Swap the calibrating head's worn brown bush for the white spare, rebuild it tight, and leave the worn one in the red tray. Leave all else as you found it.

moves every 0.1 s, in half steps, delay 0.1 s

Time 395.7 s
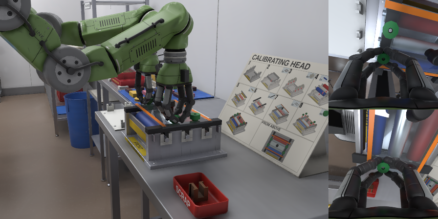C516 R505568465500600500583500556002t518490646i518509646m482510646r482492645e443528424 L484568516499600500554500416001t519509645i518492644m482491646r482509645e408511506

R498498498500568500500i500485493r500512495 L498496498500568500500t499496499i500504499m500510496r500493497
R498498498500574500500i500484492m500500499r500512494 L498496498500574498500
R498498498500538500500t500502500m500499499 L498496498500540498500i500506498
Lt499500500i500504498m500502498r500494498
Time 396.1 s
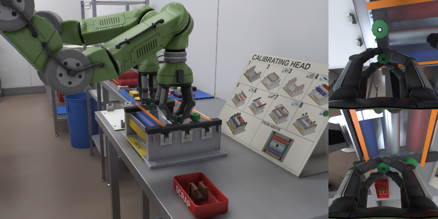C516 R505568465500600500598500522000t518489646i518505644m482511647r482496644e444529424 L484568516500600500520500402000t519505644i518491645m482495645r482509645e408509506

Rt500503499 Li500503499m500501499r500495498
R498496498502500500500m500498500r500508496 Lt499502501m500500499r500496499
Rt500503499m500497500 Li500502500m500499500r500497499
Ri500488494r500507496 Lt499503501i500501500m500498500r500498500
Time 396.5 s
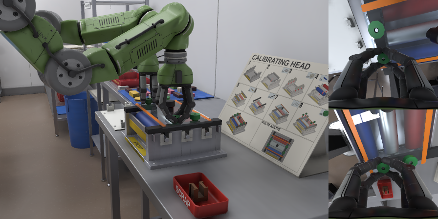C516 R505568465500600500598500518000t518489647i518504644m482511646r482496644e444530424 L484568516500600500515500401000t519505644i518491645m482495645r482509645e407509506

Rt500497499i500494495m500503500r500501497 Lt499504501i500501500m500497501r500499500
Rt500492499i500502497m500509499r500493498 Lt499508501i500496500m500493501r500503500
R498482498t500496499i500500497m500505499r500496499 L500484498t499508502i500495501m500491502r500505501
R498458498t500495500i500506500m500506500r500490501e505470503 L498462498t499511502i500492501m500488502r500509501
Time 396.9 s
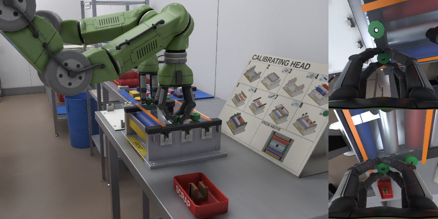C516 R505568465500600500598500518005t518484646i518505643m482515646r482494642e444530424 L484568516500600500515500401006t519510645i518489646m482492645r482510646e407509506

R502446489500476498500t500496500i500508500m500504500r500489502e502448500 L494450509502478500500t500505501i500495501m500492501e507492503
R508454474500436500500t500491501i500517504m500509501r500484503e499440492 L488454526500436502500t500508500i500492500m500490500r500510500
R520466454500408500500t500487501i500521504m500513501r500482503e502448487 L482468550500406500500t500511500i500488500m500488500r500512500
R535482433500398500500t500484500i500523503m500517500r500481502 L478484571500398500500t500516500i500484500m500485500r500515500
